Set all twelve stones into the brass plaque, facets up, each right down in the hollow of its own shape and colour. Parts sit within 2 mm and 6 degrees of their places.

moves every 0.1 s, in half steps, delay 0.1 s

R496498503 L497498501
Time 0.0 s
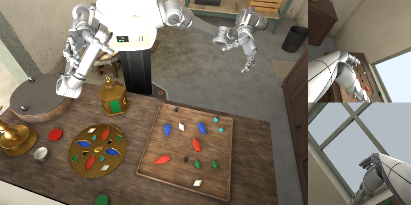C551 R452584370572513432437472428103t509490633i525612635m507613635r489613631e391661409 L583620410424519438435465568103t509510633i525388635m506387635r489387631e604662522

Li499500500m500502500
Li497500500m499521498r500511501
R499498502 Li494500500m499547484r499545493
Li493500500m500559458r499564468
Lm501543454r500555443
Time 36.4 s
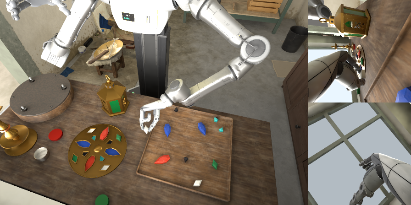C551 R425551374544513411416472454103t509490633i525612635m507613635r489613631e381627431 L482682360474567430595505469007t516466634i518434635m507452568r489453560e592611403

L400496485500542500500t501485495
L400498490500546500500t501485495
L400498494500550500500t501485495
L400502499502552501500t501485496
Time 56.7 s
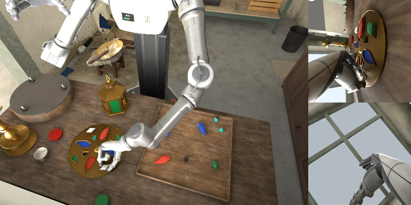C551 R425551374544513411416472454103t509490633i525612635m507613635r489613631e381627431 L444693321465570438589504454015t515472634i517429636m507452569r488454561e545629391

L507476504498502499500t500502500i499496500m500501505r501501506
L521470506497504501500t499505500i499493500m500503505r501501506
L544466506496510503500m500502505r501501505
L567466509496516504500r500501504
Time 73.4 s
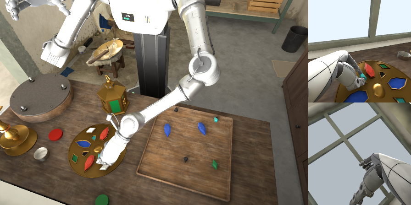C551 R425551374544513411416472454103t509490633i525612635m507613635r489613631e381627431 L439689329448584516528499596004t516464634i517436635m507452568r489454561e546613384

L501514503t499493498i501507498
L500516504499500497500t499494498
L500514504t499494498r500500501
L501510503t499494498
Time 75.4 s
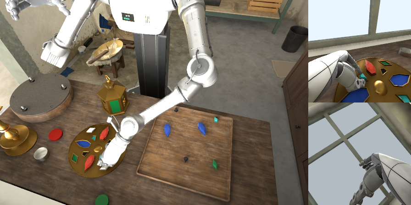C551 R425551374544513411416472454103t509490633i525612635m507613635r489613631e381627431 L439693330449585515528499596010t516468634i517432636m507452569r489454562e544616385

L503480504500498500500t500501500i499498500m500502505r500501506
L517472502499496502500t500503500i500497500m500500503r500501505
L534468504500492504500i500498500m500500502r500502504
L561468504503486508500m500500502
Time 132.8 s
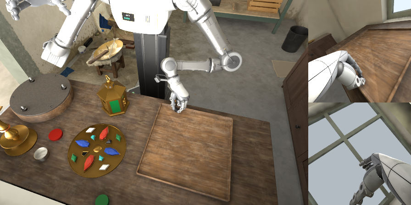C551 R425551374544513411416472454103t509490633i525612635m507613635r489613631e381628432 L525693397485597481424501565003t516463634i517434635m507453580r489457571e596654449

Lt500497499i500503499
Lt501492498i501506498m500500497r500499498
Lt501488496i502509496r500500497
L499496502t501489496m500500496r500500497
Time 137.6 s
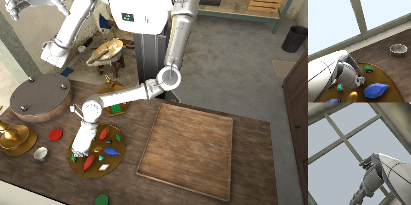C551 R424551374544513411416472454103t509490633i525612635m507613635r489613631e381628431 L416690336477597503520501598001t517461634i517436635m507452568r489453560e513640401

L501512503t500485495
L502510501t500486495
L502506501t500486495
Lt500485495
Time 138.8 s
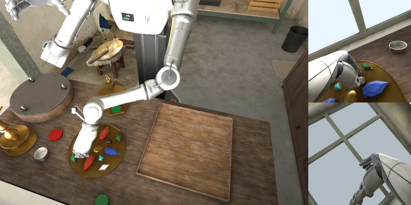C551 R424551374544513411416472454103t509490633i525612635m507613635r489613631e381628431 L416693337477597503520501598001t517461634i517436635m507452568r489453560e512641401

Lt500485495
Lt500485495
Lt500486495
Lt500486495
Lt500486495
Lt500486495
Lt500486495i502514495
Lt500488496i502511496
Lt500496499i501504499
L504498502t500501500i500499500
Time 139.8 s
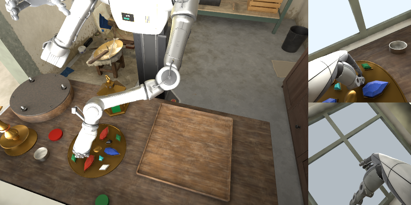C551 R424551374544513411416472454103t509490633i525612635m507613635r489613631e381628431 L416693337477597503520501598001t517462634i517436635m507452568r489453560e512641401

hold
Li500499500
L501498503t500501500i500499500
L501496503t500502500i500497500
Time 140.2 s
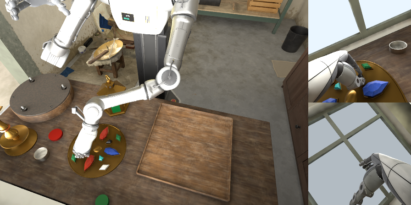C551 R424551374544513411416472454103t509490633i525612635m507613635r489613631e381628431 L416693337477597503520501598004t516464634i517434635m507452568r489453560e512641401

L501490503t499503500i499497500
L502478501t500501500i499499500
L509460504t499505500i499496500m500500503r500502504
L519446512t499508500i500493500m500500505r500501506
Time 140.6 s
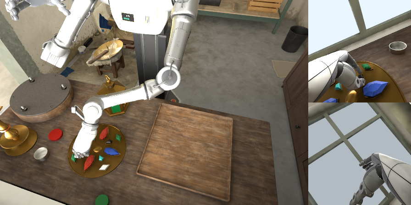C551 R424551374544513411416472454103t509490633i525612635m507613635r489613631e381628431 L416690337477597503520501598008t516466634i516431635m507452568r489453560e514640400

L535434524t498511500i500489500m500503506r500501506e547492483
L553428533t498512500i500488500m500501507r500501506e564494483
L568426543t498512500i500488500m500500506r500502505e575498489
L579428549t498511500i500490500m500499505e580500493
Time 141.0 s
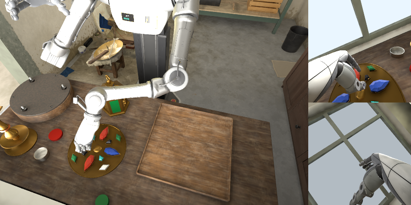C551 R424551374544513411416472454103t509490633i525612635m507613635r489613631e381628431 L424677342477597503520502598025t514478634i516419635m507454576r489456568e526640398

L583432553t499507500i500494500
L583440553m500500502r500500501
L576450549
L570460544
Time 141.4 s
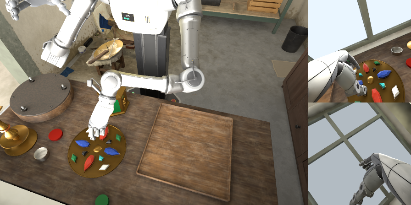C551 R425551374544513411416472454103t509490633i525612635m507613635r489613631e381628431 L441664352477597502520502598038t512487634i516411635m507453580r489457571e542641398

L554472536
L537482525
L520492514
L508496506
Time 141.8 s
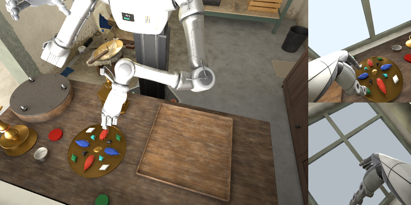C551 R425551374544513411416472454103t509490633i525612635m507613635r489613631e381628431 L451658358477597503520502598039t512487634i516411635m507453580r489457571e550641400

hold
hold
hold
hold
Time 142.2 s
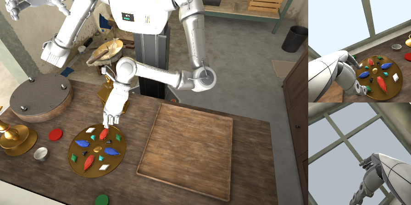C551 R425551374544513411416472454103t509490633i525612635m507613635r489613631e381628431 L451658359477597503520501598039t512487634i516411635m507453580r489457571e550641400

L499498502
hold
hold
hold
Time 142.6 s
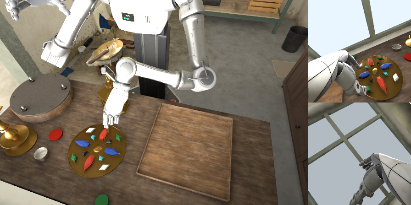C551 R425551374544513411416472454103t509490633i525612635m507613635r489613631e381628431 L451658359477597504520501598039t512487634i516411635m507453580r489457571e550641400

done
